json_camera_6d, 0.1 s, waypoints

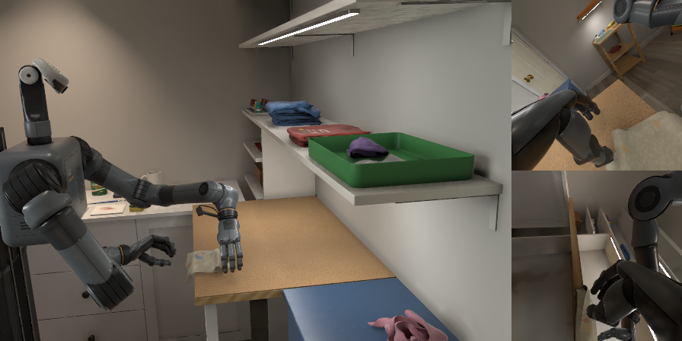R -292 292 1561, 90 42 16, 20 -70 69, 18, tips 16 29 124, 25 64 124, 6 64 125, -14 64 121. L -89 290 1457, 6 99 13, -16 -12 98, 64, tips 17 -7 124, 27 -87 125, 6 -87 125, -16 -87 121. Base. Camera 1463, -4 -97 -22
{"right": {"position": [-0.292, 0.292, 1.561], "rotation": [-0.395, 0.585, 0.709, 0.203, -0.697, 0.688], "gripper": 0.018, "thumb": [0.016, 0.029, 0.124], "index": [0.025, 0.064, 0.124], "middle": [0.006, 0.064, 0.125], "ring": [-0.014, 0.064, 0.121]}, "left": {"position": [-0.089, 0.290, 1.457], "rotation": [-0.985, 0.083, -0.149, -0.158, -0.121, 0.980], "gripper": 0.064, "thumb": [0.017, -0.007, 0.124], "index": [0.027, -0.087, 0.125], "middle": [0.006, -0.087, 0.125], "ring": [-0.016, -0.087, 0.121]}, "base": [0.000, 0.000, 0.000]}

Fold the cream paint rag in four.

{"right": {"position": [-0.292, 0.292, 1.561], "rotation": [-0.395, 0.585, 0.708, 0.202, -0.697, 0.688], "gripper": 0.018, "thumb": [0.017, 0.029, 0.124], "index": [0.025, 0.064, 0.124], "middle": [0.006, 0.065, 0.125], "ring": [-0.014, 0.064, 0.121]}, "left": {"position": [-0.092, 0.276, 1.456], "rotation": [-0.963, 0.097, -0.250, -0.261, -0.121, 0.958], "gripper": 0.046, "thumb": [0.016, -0.017, 0.124], "index": [0.026, -0.076, 0.125], "middle": [0.006, -0.075, 0.125], "ring": [-0.015, -0.075, 0.121]}, "base": [0.000, 0.000, 0.000]}
